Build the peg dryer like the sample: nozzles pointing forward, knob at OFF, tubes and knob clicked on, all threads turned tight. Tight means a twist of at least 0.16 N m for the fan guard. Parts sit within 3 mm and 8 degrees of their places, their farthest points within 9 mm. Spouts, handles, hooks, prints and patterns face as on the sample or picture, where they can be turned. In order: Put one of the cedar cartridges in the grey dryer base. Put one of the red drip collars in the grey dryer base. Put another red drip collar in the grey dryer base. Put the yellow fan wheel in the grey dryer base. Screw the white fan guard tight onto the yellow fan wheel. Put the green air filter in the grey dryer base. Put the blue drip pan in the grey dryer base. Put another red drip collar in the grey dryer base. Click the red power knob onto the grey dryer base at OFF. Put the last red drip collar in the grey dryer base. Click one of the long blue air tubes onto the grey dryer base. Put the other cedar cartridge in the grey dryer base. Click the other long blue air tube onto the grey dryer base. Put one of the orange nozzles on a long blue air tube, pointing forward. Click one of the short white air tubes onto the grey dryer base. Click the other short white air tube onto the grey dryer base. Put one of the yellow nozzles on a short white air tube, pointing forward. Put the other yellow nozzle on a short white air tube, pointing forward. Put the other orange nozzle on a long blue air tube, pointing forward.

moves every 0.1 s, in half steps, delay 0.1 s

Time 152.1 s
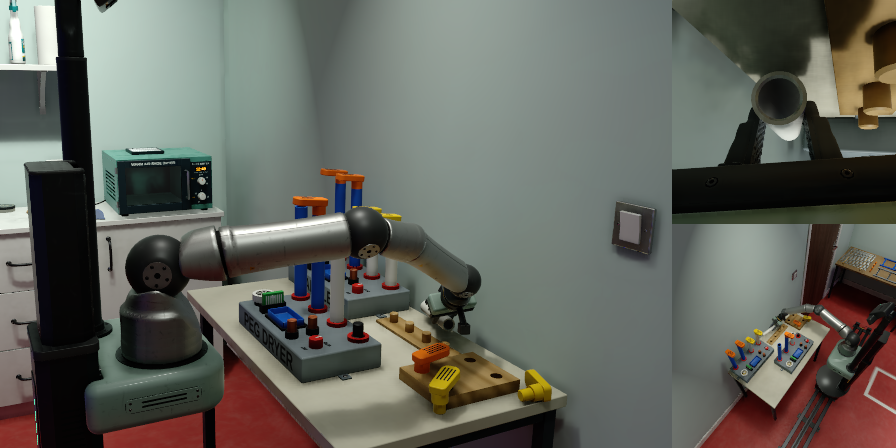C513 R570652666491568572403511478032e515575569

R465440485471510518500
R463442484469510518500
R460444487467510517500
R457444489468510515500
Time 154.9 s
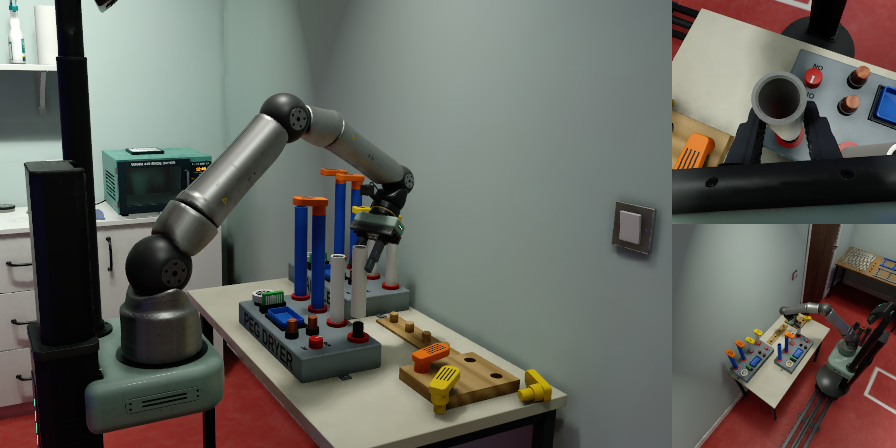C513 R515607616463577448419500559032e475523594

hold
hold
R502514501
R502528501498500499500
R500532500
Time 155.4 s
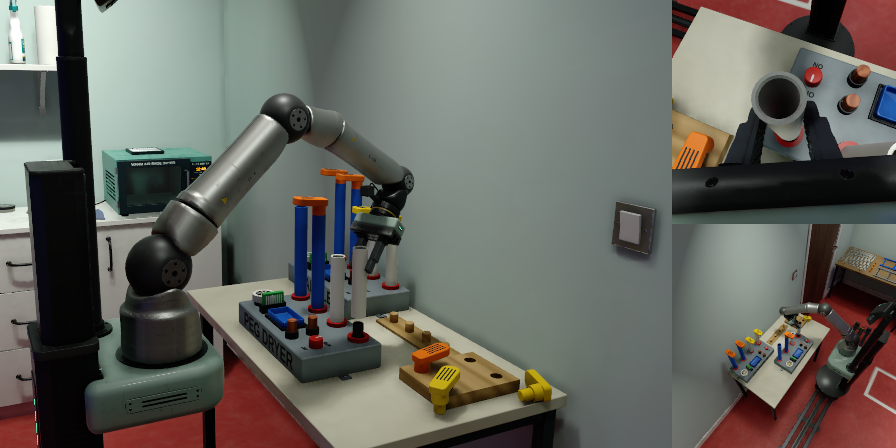C513 R515608616463577448419500559032e475524594

R499530502
R500534500
R500536500
R500522500
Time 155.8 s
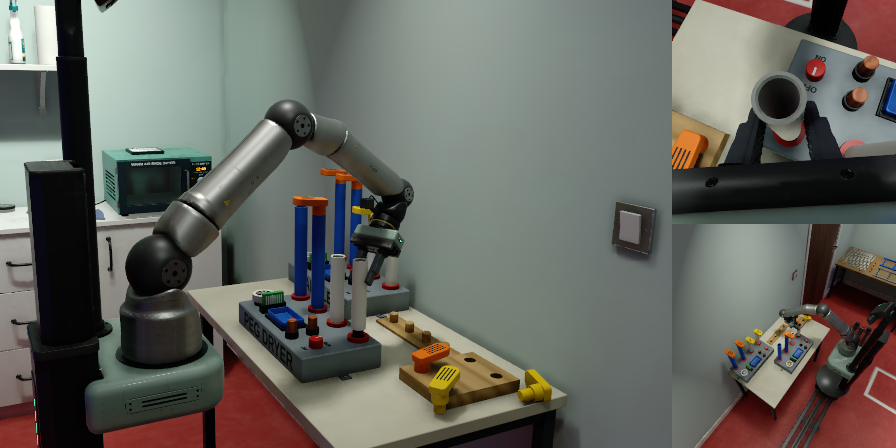C513 R516616616463576447419501559032e477527596

R500508500
hold
hold
R500512500
R500522500
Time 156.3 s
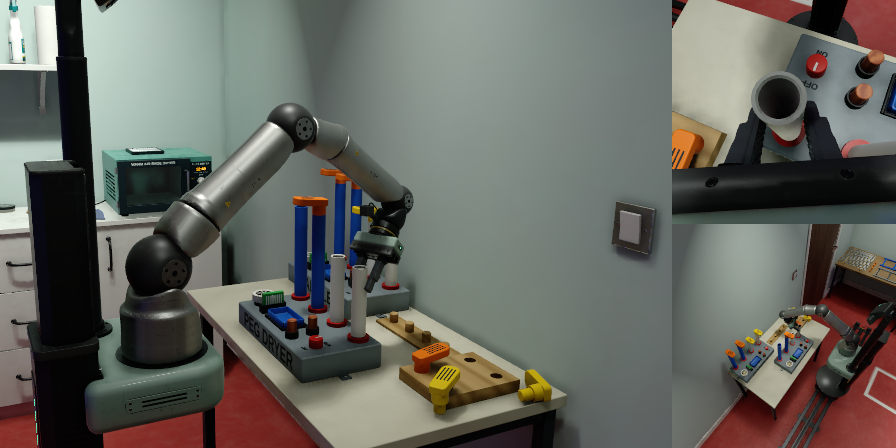C513 R516619616463576447419501559032e478528596

R500528500
R500532500
hold
hold
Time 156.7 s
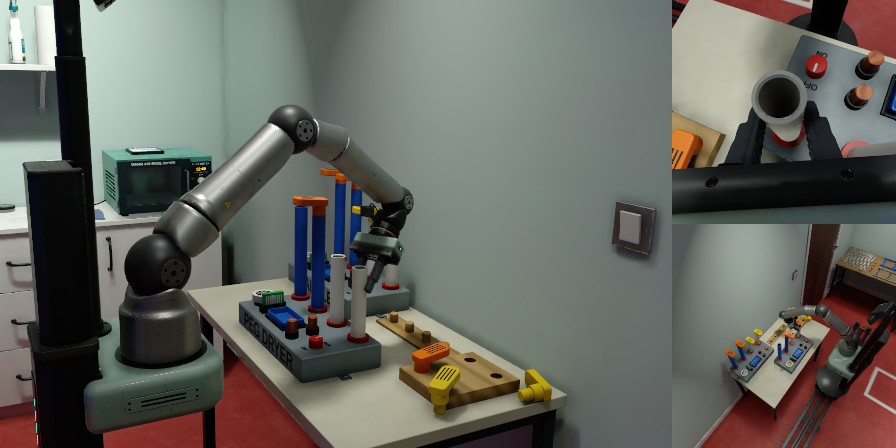C513 R515619616462576446419501558033e479529597

hold
R500514500
R500498500
R500496500
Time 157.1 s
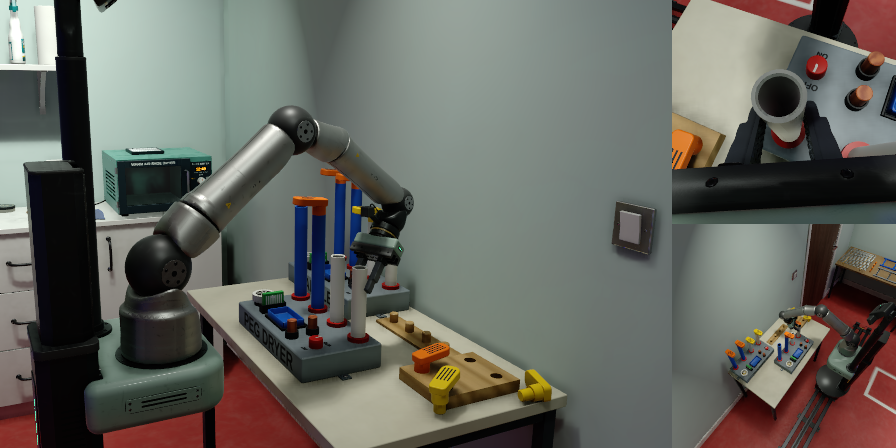C513 R515619616462575446418500558032e479529597

hold
hold
R500494500503502499513
hold
hold
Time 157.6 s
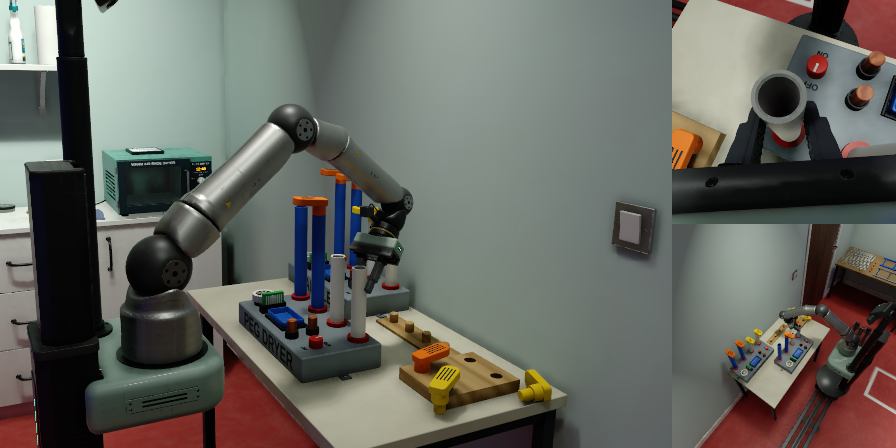C513 R515619616463576447418500558038e478528597

hold
R509488511
R520460529
R532438544
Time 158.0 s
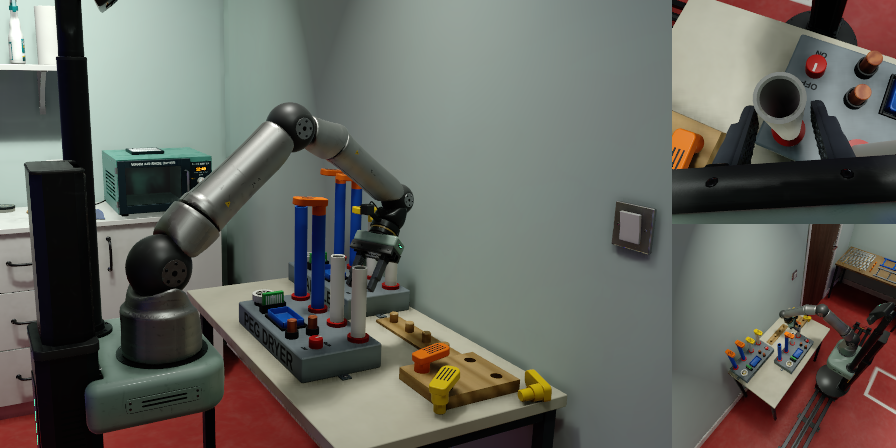C513 R516617617463577448419500558045e478528596

R541428549501502496500
R557446531503506490500
R580482493507510485500
R594516462510514480509
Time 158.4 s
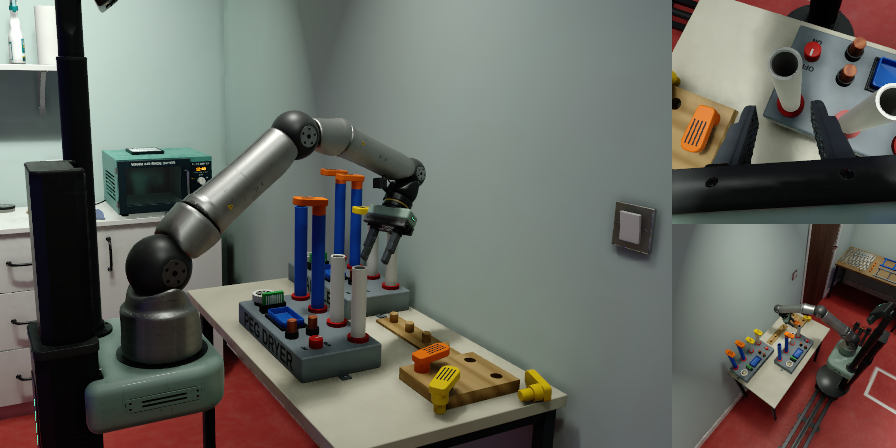C513 R525603626464579449420502560045e481532599

R591534449511514478500
R584540445511514478500
R582544444512516481500
R583544442512516481500
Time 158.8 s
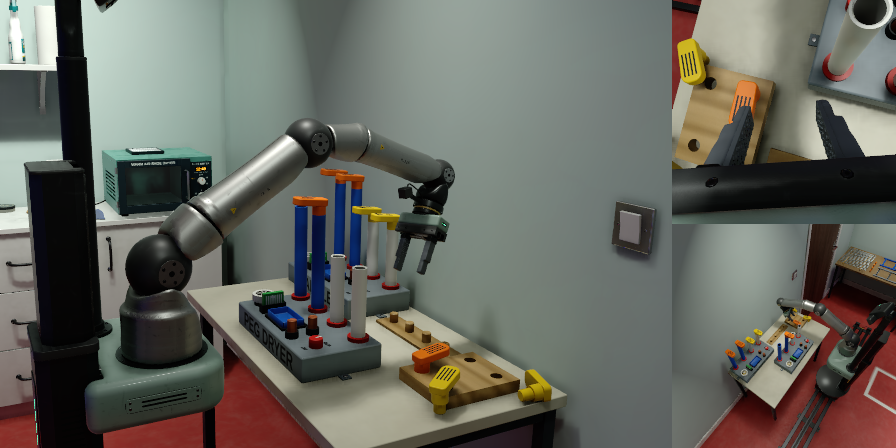C513 R545609616472587459428509569054e488535593

R583544442513516479500
R583544442513516479500
R581544442514516481500
R583544442514516483500
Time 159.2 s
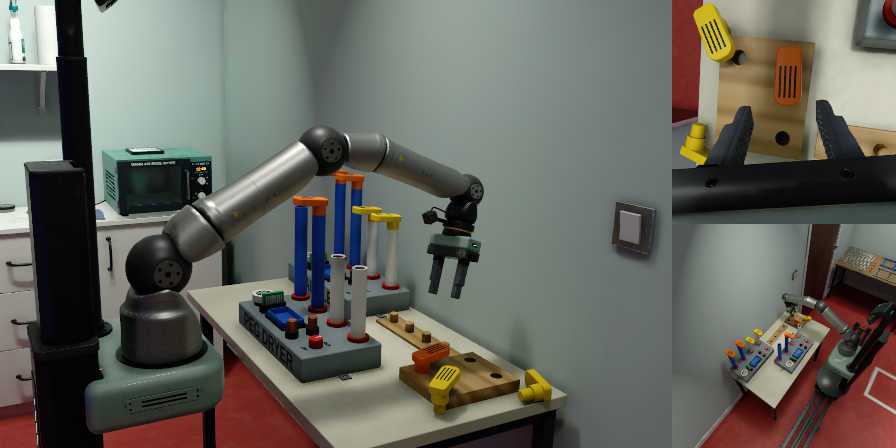C513 R563619603481594471439512578054e495539585

R581542442514516483500
R582542444514518481500
R582542444516518482500
R580546445516516484500
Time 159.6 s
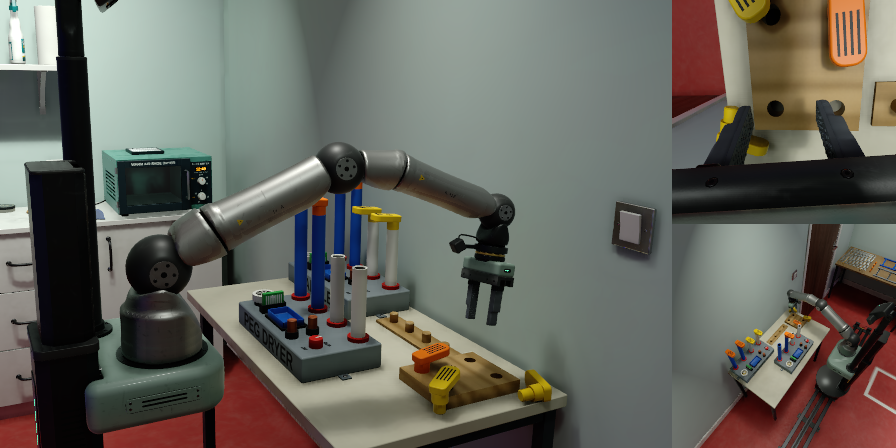C513 R581628590490598483451510587054e504546576

R580548445517516484500
R574554452517518486500
R563560459514516488500
R542548473511512491500
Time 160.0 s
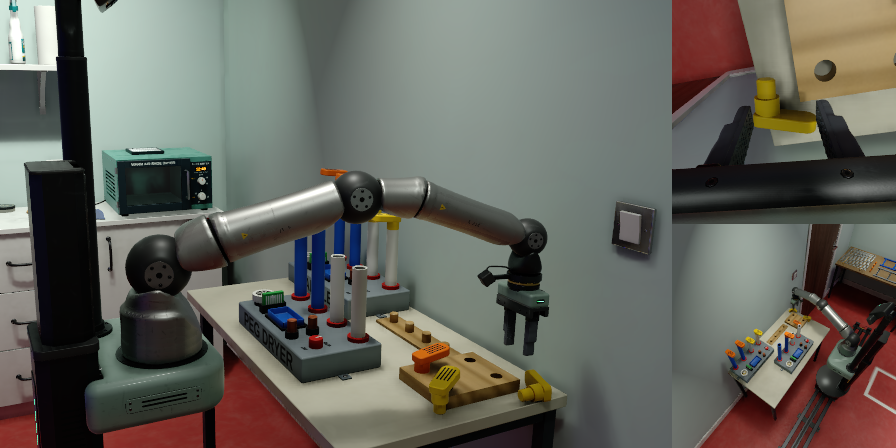C513 R599639579500600496464503593054e512559565

R518522489
hold
hold
R500500500
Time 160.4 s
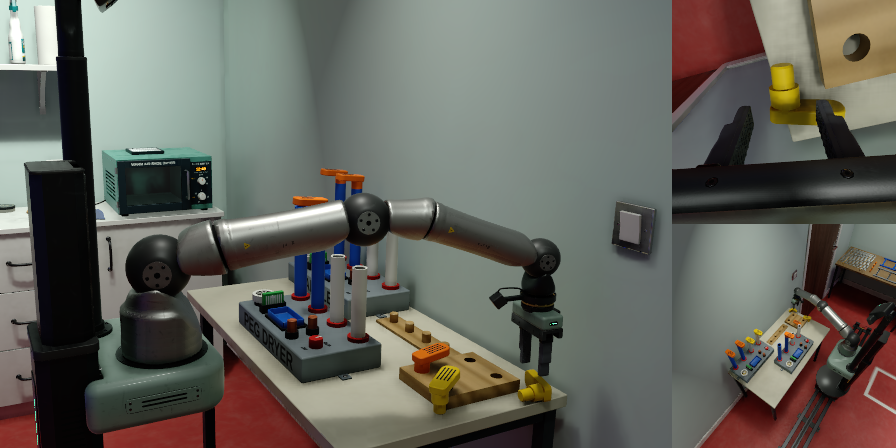C513 R604645575503600501469500595054e515567562

R504516501501500496500
R510546503503498490500
R511562504503498490500
R508560502
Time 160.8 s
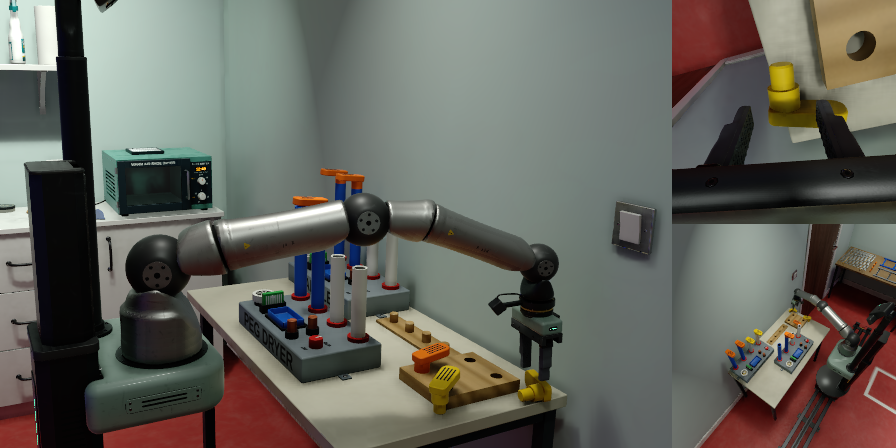C513 R605650575507600502468500595054e515567562

R504548501
R504536501
R502522501
hold
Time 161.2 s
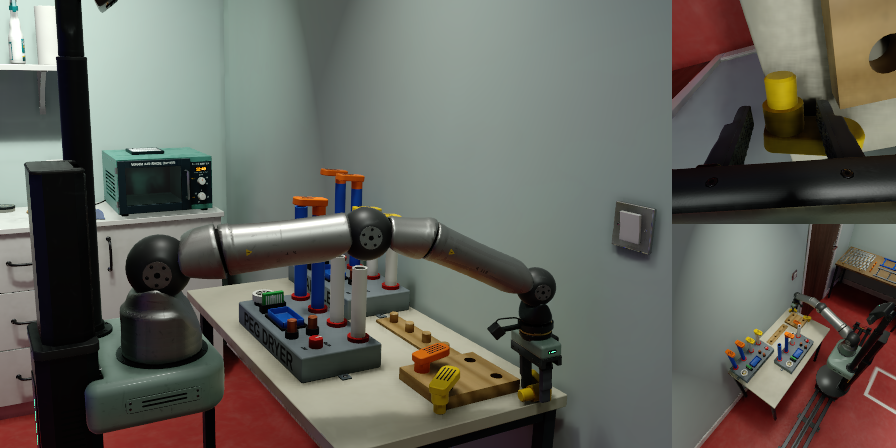C513 R607661576509600503468500595054e516574562

hold
R500498500500500500469
hold
hold
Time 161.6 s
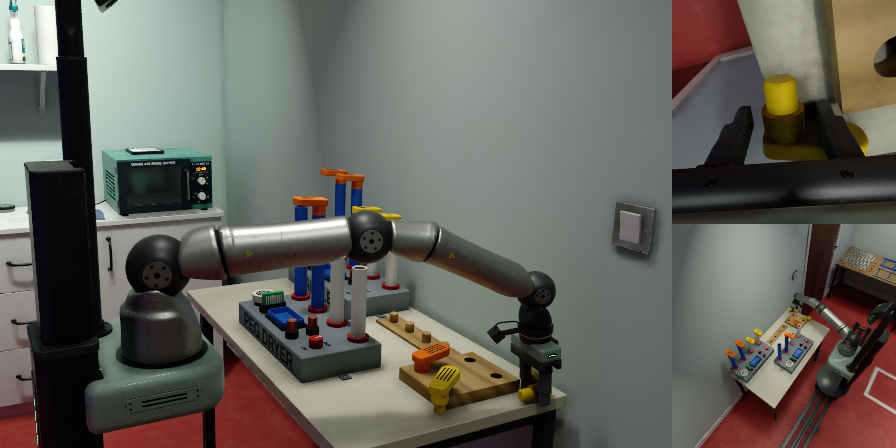C513 R606662576509600503468500595043e516575562

hold
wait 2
R494466498505494504500
R487430496509488505500
R468412488515480507500
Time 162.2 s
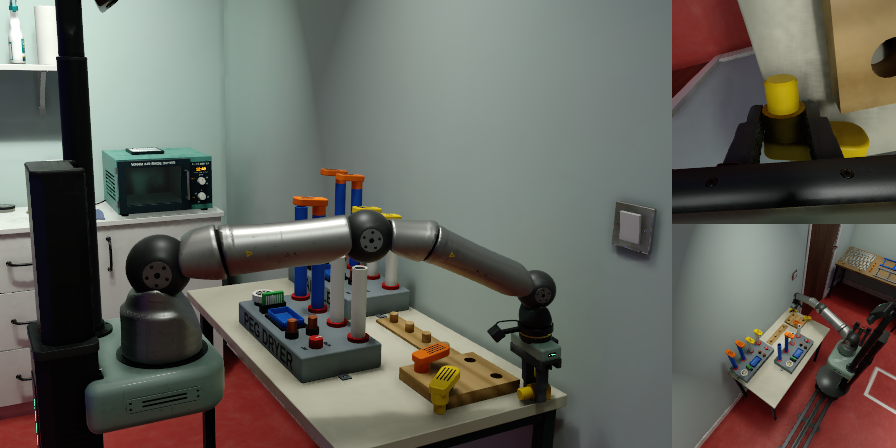C513 R606659576508600504466499594034e516573561

R451414483520474508500
R443416476522472509500
R438418476522472509500
R434420475523472507500
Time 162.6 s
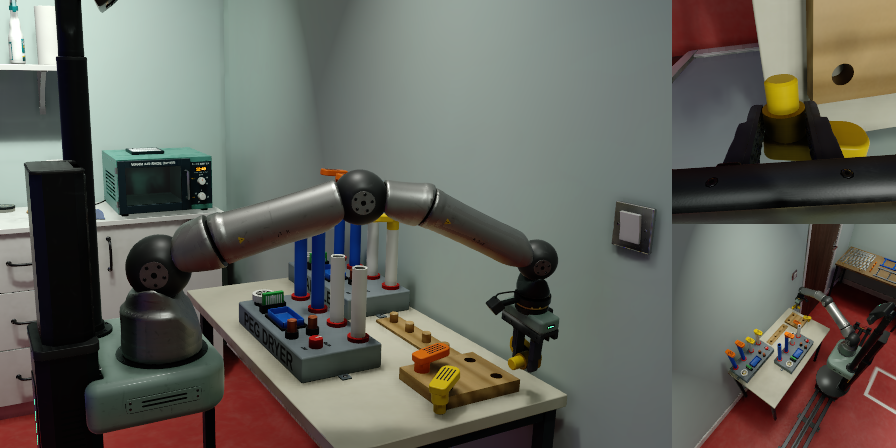C513 R597640572501598518451485586034e512552552

R433420473524472505500
R431422474525472506500
R429426478526474504500
R422428482527474502500
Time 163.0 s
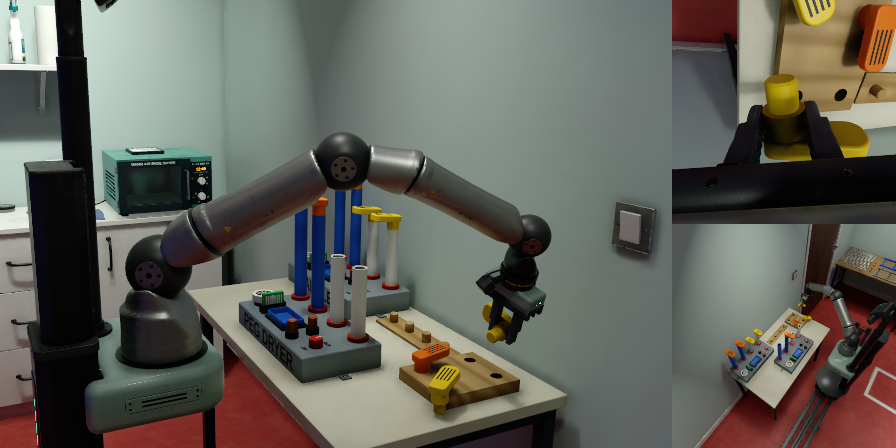C513 R583623567492594534435469570034e503535539

R415432490527474502500
R410442501527474502500
R405448510527474500500
R402456520530476499500
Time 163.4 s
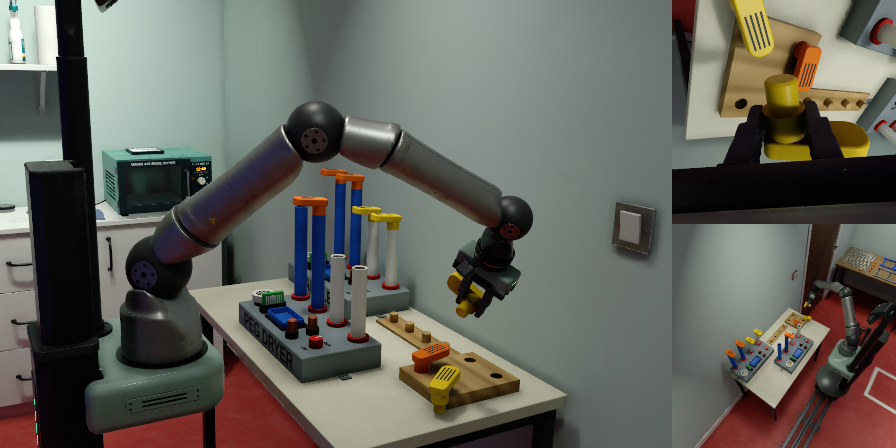C513 R564608565483585550424457549034e492522529

R399466527530476499500
R401476536530478497500
R401480540531478495500
R401484542531480495500
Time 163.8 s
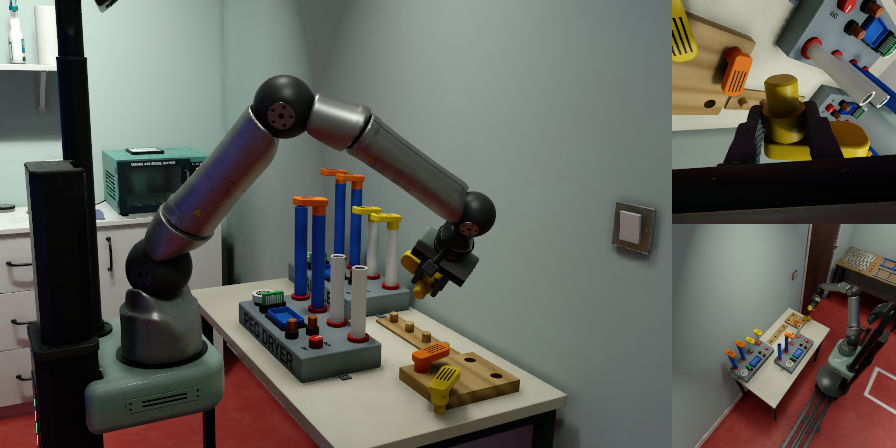C513 R543601570475573563416451525034e479512524

R401484542531480495500
R401484542532482493500
R401484542532482493500e461478503
R401484542532484491500e465480504
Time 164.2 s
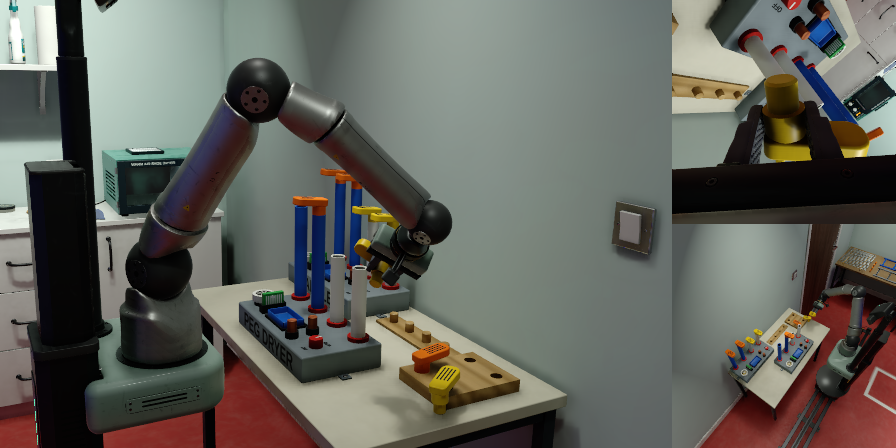C513 R521597580469559574412453501034e470506522

R402484545532484491500
R404484545532486491500
R411482550535488490500
R430482564535488490500
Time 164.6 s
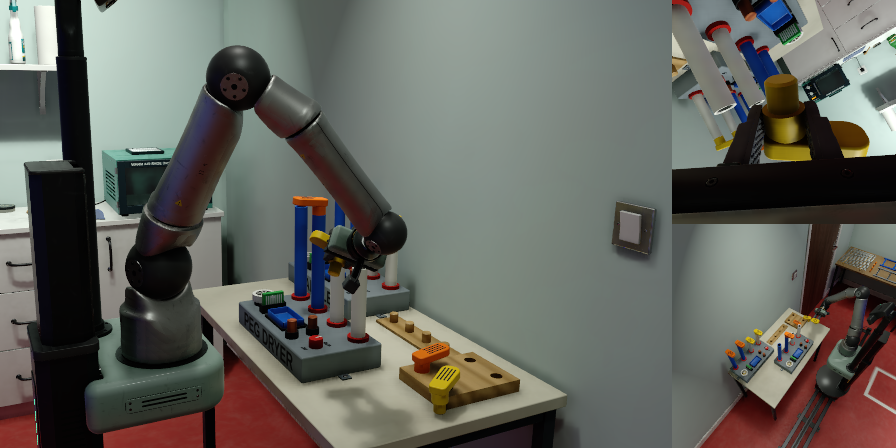C513 R500594589463543583410461480034e462502523

R457482577533490489500
R512486577533492489500
R559490565533492487500
R587496557535494488500
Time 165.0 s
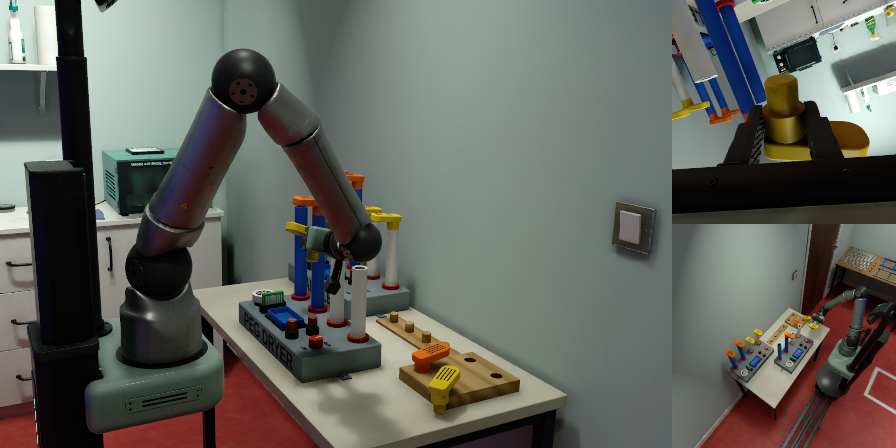C513 R491590605459524588410476465034e468505522

R591500551535496488500
R583516543531498489500
R569528534528500490500
R540522519516502495500
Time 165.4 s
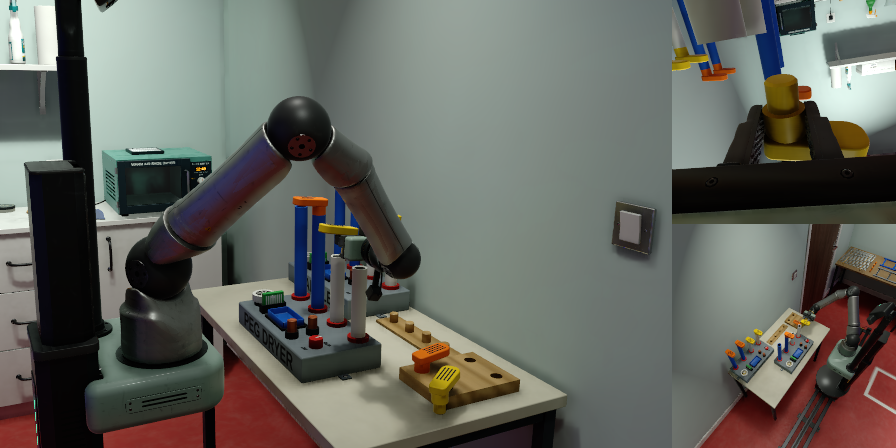C513 R509590616456505590410495457034e490524517

R515510507505502497500
hold
hold
R501500498
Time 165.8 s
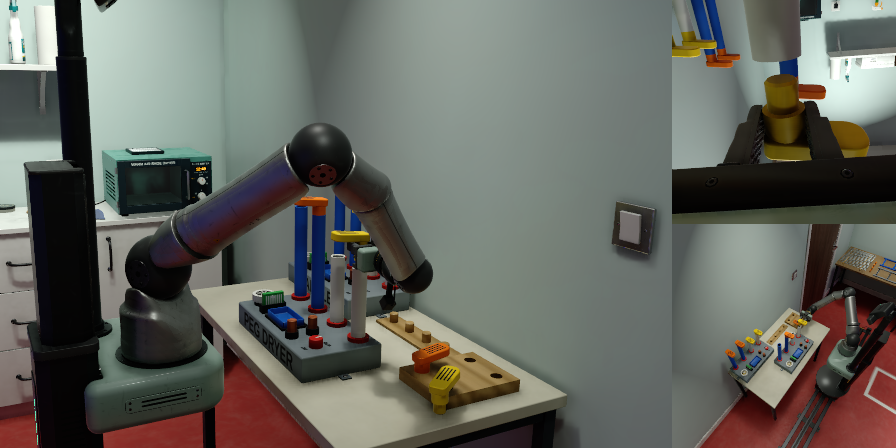C513 R514593619457499590410501457034e496531517

hold
R501500498
R501500498
hold
hold
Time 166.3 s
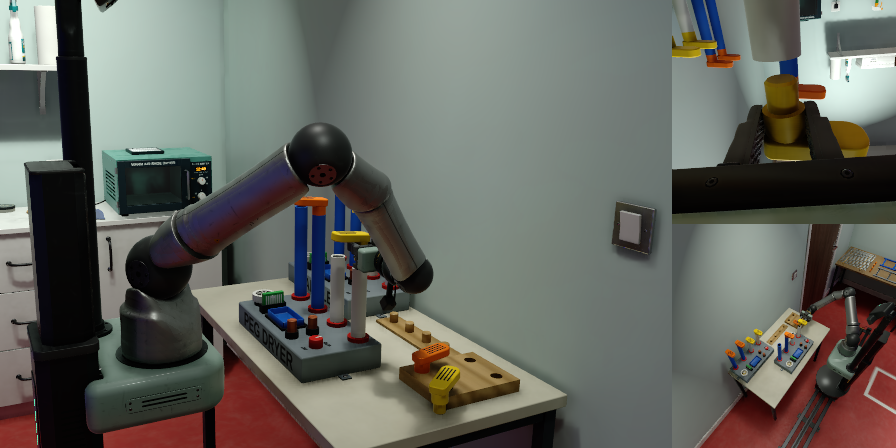C513 R514593618457499590410501457034e495531517

R502514501
R502528501501500503500
R502534501
R499534502
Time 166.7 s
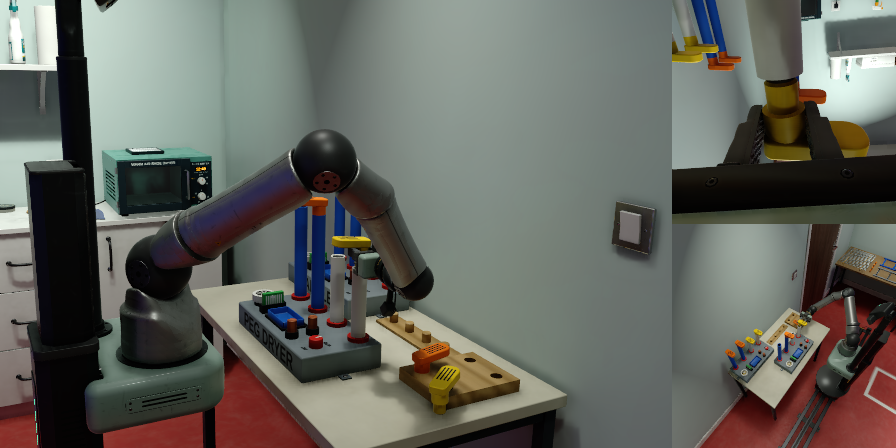C513 R515597618457498590410500457034e497534516

R500538500
R501540498
R501528498
hold
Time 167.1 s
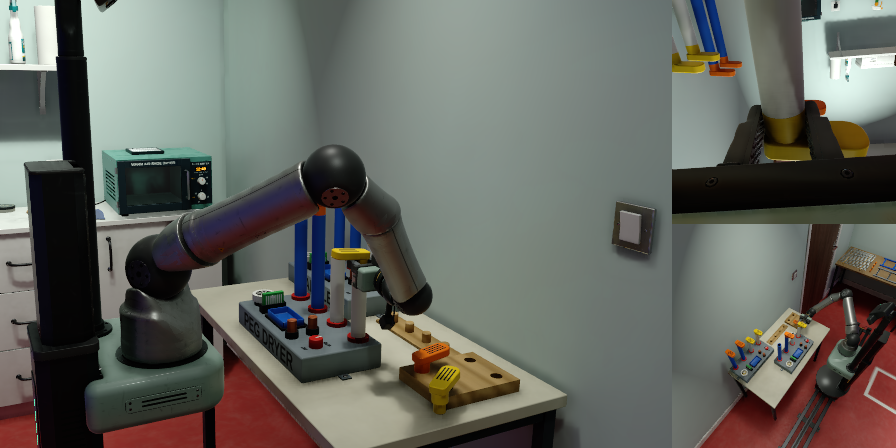C513 R514603619457497590410500457034e501540516

hold
R501508498
R501502498496500499511
R501500498
hold
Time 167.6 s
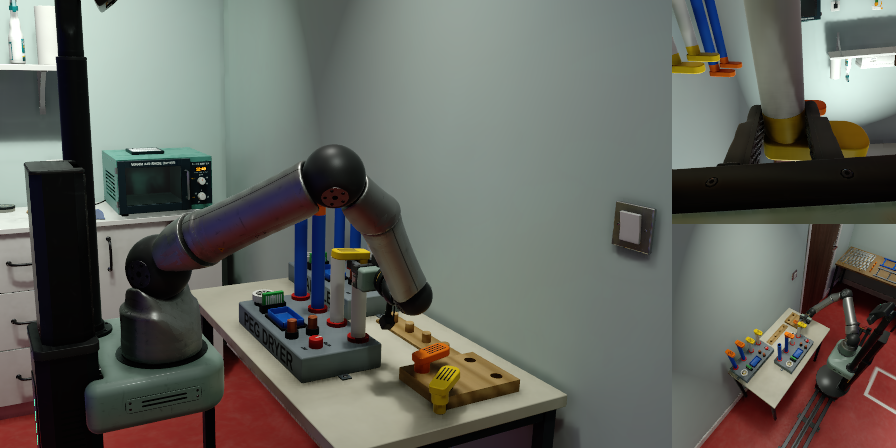C513 R514603619457498590410500457033e501539516

hold
R504500495
R516504467
R529506440498500499500
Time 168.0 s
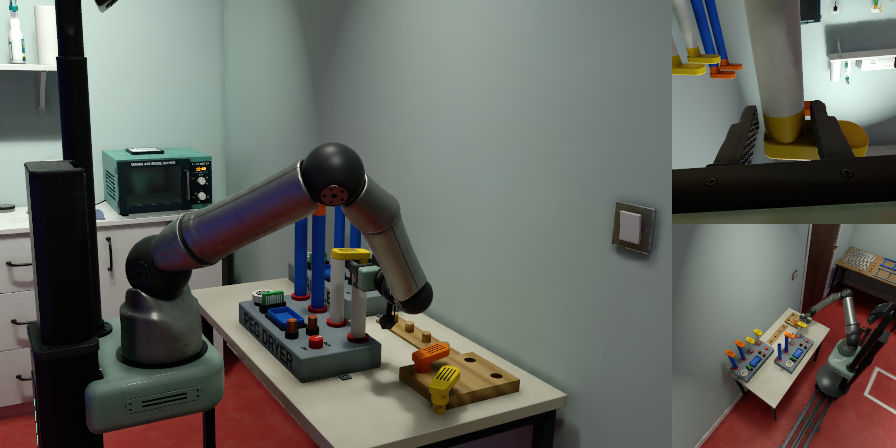C513 R515603618457499590410500457044e501539516

R530510438485502500500
R523516453472502502513
R523518461465502504500
R524520464463504503500
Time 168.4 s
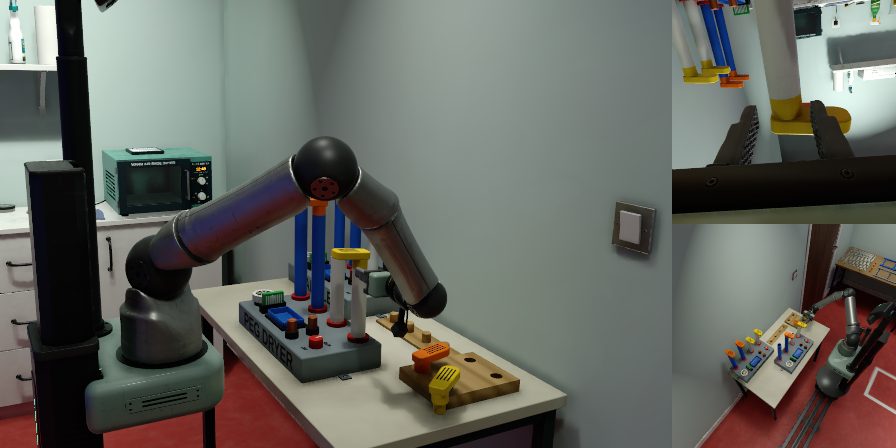C513 R520605606458508590409495458053e497535514

R524522464463506503500
R524522464463506503500
R525524466463506503500
R523524465464508501500
